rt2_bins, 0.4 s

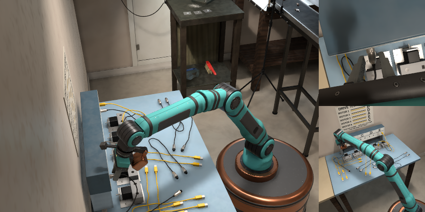R 965 300 159, 36 -5 -93, -11 -99 1, 31. Base. Camera 1072 1379 1283, -23 -77 -59, -95 31 -4

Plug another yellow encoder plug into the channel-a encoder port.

0 115 133 152 135 123 128 182 128 128 128
